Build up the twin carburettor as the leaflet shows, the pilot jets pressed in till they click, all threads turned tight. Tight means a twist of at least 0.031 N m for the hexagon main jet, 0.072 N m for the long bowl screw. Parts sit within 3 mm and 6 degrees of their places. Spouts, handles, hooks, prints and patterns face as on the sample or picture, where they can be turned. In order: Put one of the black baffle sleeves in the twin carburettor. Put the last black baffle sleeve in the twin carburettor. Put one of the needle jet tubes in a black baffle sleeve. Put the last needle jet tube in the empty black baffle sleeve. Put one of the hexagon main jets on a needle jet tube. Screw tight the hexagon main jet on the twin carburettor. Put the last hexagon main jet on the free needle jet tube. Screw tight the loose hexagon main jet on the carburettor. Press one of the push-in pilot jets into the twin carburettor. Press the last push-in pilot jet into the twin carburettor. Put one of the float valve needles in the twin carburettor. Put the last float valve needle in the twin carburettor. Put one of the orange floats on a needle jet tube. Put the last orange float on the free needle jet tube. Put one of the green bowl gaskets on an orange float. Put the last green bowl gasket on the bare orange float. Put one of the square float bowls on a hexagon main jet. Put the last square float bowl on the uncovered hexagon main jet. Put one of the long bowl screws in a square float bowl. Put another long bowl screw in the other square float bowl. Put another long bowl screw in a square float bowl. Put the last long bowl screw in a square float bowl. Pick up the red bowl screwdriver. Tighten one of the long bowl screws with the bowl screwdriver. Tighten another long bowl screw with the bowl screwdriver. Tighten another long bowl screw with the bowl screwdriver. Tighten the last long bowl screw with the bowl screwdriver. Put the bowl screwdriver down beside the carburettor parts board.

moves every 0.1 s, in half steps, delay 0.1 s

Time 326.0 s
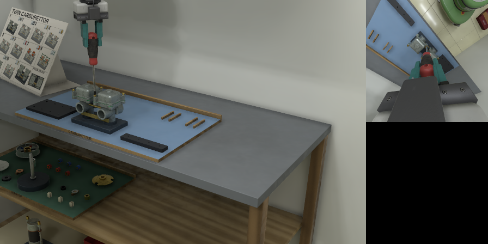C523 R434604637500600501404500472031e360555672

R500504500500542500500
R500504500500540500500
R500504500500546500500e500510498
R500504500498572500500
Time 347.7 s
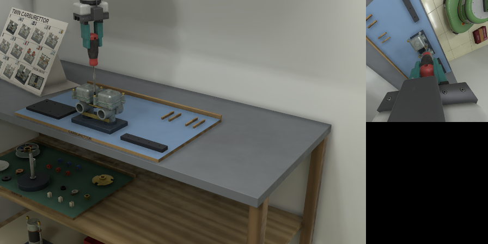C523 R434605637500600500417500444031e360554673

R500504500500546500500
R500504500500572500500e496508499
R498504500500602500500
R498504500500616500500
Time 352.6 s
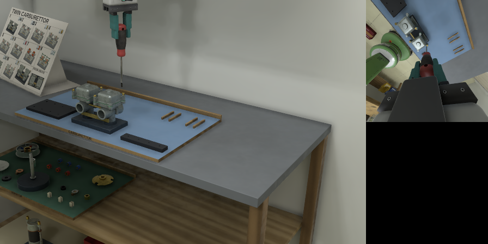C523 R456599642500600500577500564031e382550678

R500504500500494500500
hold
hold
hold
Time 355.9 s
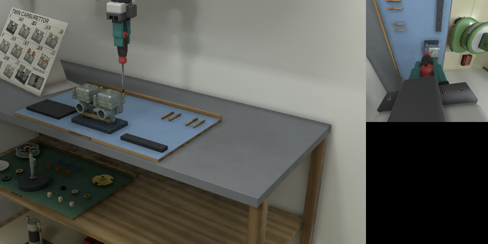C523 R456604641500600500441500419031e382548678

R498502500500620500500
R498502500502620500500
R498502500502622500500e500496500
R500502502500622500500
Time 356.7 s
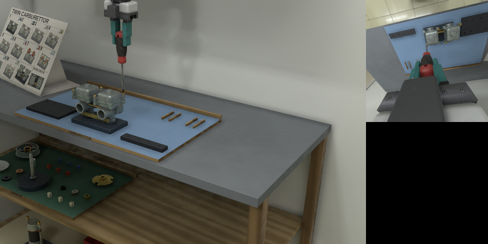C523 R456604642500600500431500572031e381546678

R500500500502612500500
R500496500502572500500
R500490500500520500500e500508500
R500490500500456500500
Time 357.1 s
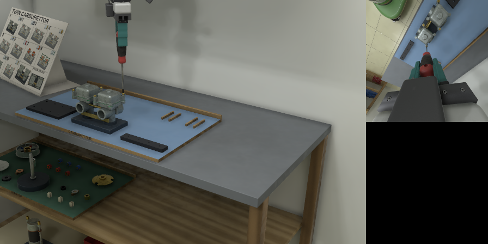C523 R456603642500600500475500597031e382546678

R498494498500408500500
R498498498500388500500
R498500498500384500500e500504500
R500500498500382500500
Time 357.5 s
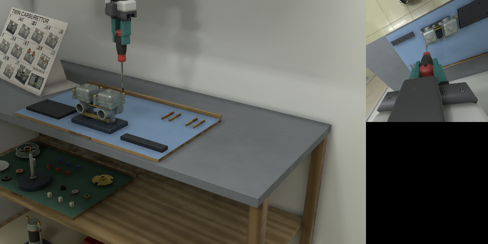C523 R456603642500600500417500555031e381548678

R500498498500382500500
R500498498500384500500e504500499
R502498498500384500500
R502500498500382500500
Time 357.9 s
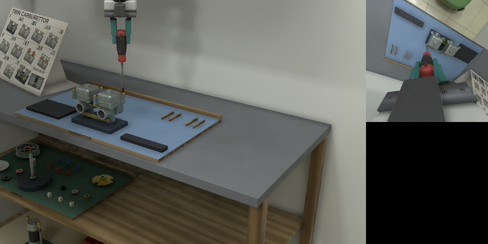C523 R456603642500600500407500463031e382549678

R502500500500382500500e502504500
R500498500500382500500
R500498500500382500500e504500499
R502500498500382500500
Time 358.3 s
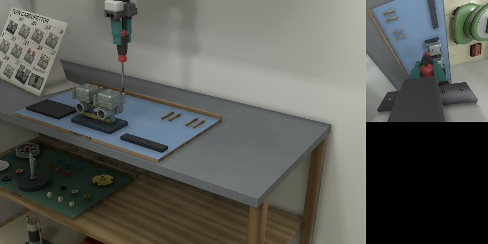C523 R456603642500600500467500406031e382550678

R502500500500382500500
R500498500500382500500e500506500
R500498500500382500500
R500500500498382500500e498500500
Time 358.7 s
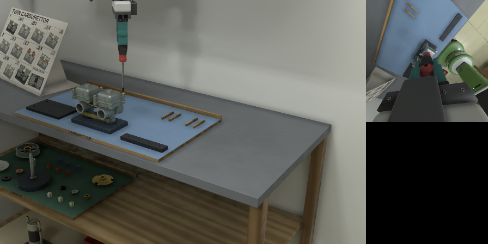C523 R456603642500600501540500408031e383551678

R502500500498382500500
R500498502500382500500
R500498502500384500500
R500500500500384500500e498508500
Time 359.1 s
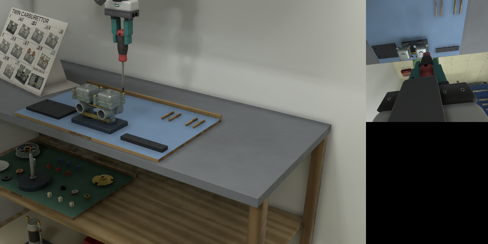C523 R456603642500600500595500470031e383553678

R498500500500390500500
R500504500500428500500
R500510500
R500508500
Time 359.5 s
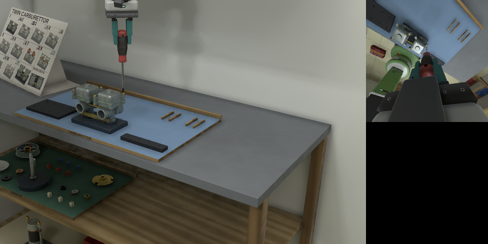C523 R456604642500600500597500523031e382555678

hold
R500502500500500500500
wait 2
R500502500500548500500e502490500
R500504498500596500500
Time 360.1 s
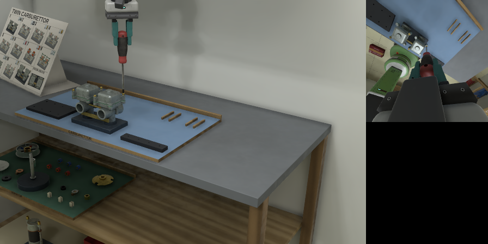C523 R456604642500600500598500520031e382554678

R500504498500618500500
R500504498500620500500e502492500
R500504498500620500500
R498504498500614500500e498488502
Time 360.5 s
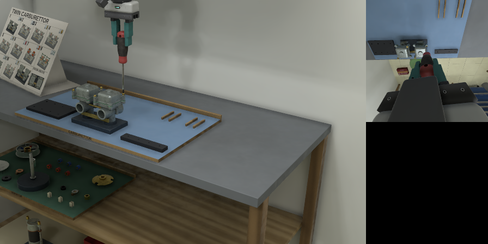C523 R457604642500600500574500433031e382552678

R498504500500588500500
R500504500500560500500
R500504500502544500500
R500504498502540500500
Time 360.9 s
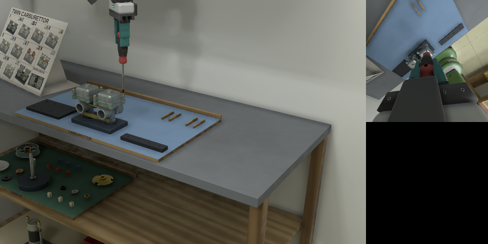C523 R456604642500600500536500407031e382551678

R498504500500540500500
R500504500500546500500
R498504500500572500500e500490500
R498504500502602500500
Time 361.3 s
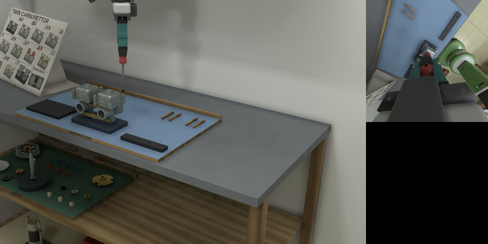C523 R456604642500600500505500400031e382550678

R498504500502616500500
R498504500502620500500
R498504500500620500500e498494500
R498504502500620500500
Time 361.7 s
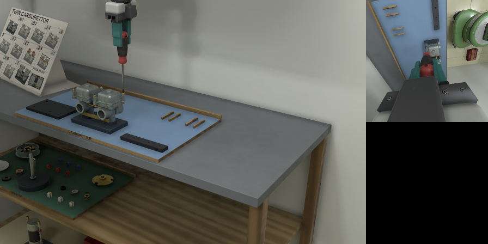C523 R456604641500600500430500428031e382549678

R498504502500620500500
R498504500502620500500e502492500
R500504500502620500500
R500504502500620500500
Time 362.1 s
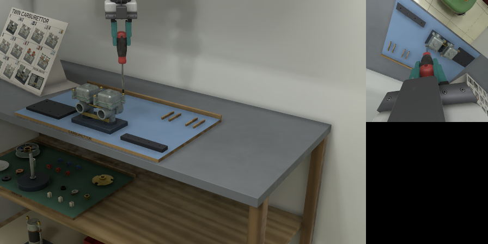C523 R456604641500600500400500506031e382548678

R500504502500620500500e498496500
R500504502500620500500
R500504502500620500500e500490500
R500502502500612500500
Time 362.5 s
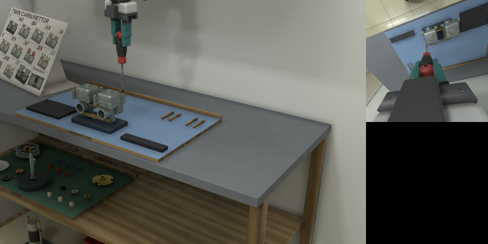C523 R456604642500600500439500579031e382546678

R500496500500572500500e500506500
R500492500500520500500
R498492500500458500500
R498496500500410500500
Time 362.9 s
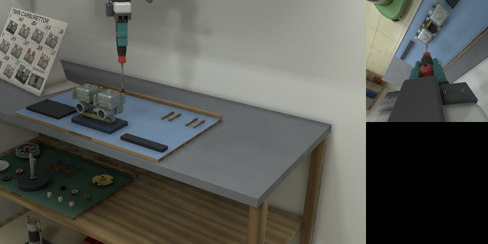C523 R456603642500600500464500593031e381547678

R500498498500388500500
R500498498502384500500
R500500498502382500500e504502501
R500500498500382500500
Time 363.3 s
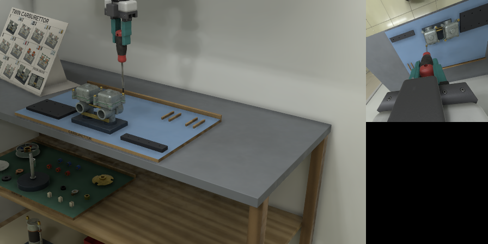C523 R456603642500600500411500546031e382549678

R500498498500382500500
R500498498500382500500e502502500
R500500498500382500500
R500500498500384500500
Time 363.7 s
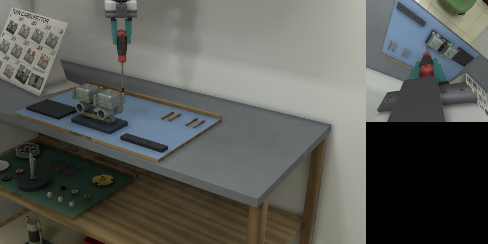C523 R456603642500600500412500453031e382550678

R502498498500384500500
R502498500500382500500e504504499
R502500500500382500500
R500500500500382500500e500502500
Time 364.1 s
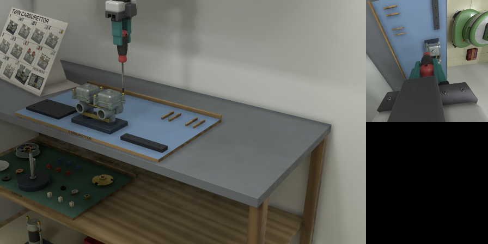C523 R456603642500600500477500403031e383552678

R500500500500382500500
R500498500500382500500
R502498500500382500500e500510500
R502498502500382500500
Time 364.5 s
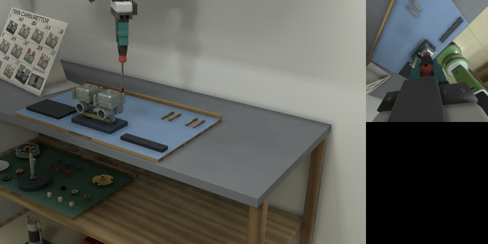C523 R456603642500600500550500413031e383554678

R500498502500382500500e498504500
R500500500500382500500
R500500500500382500500
R500500500500390500500e500512498
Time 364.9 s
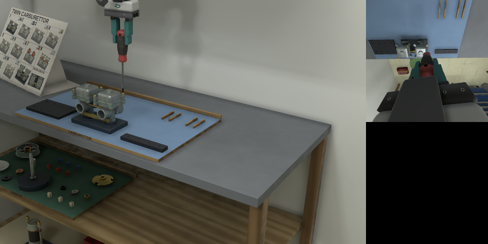C523 R456603642500600500600500491031e383556678

R498504502500430500500
R498510500
R500508500500496500500
hold
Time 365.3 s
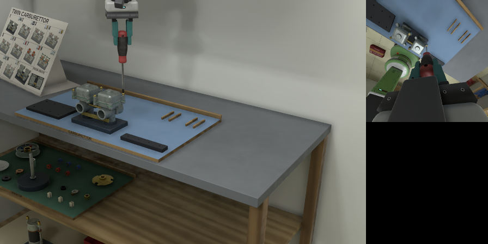C523 R456604642500600500598500522031e382557677

hold
hold
R500502498502548500500
R500502498502596500500e499484504
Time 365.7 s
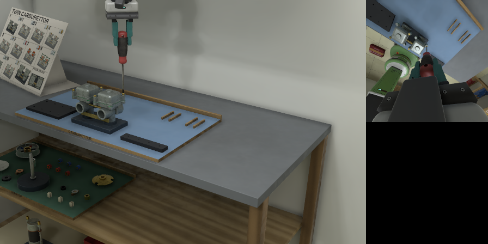C523 R456604642500600500599500511031e383557678

R500504498500616500500
R500504500500618500500
R500504498500620500500e500486502
R500504498500616500500
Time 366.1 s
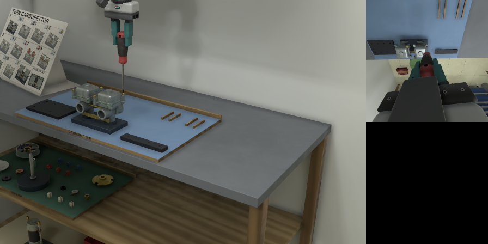C523 R456604642500600500581500441031e382554678

R498504498500588500500
R498504500500560500500
R500502500500544500500
R500502500500540500500
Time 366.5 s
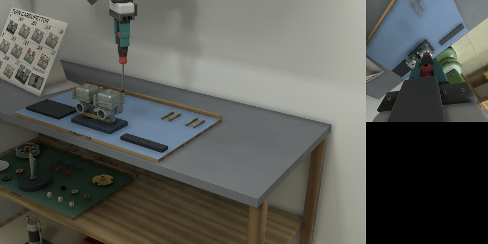C523 R456604642500600500536499407031e382553678

R500502500502540500500
R498502500502546500500
R498504500500574500500e500488500
R498504500500602500500
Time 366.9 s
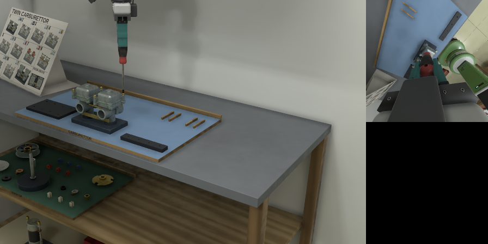C523 R456604642500600500496500400031e382552678

R498504500502616500500
R498504500502618500500
R498504500502620500500e498490502
R498504500500620500500
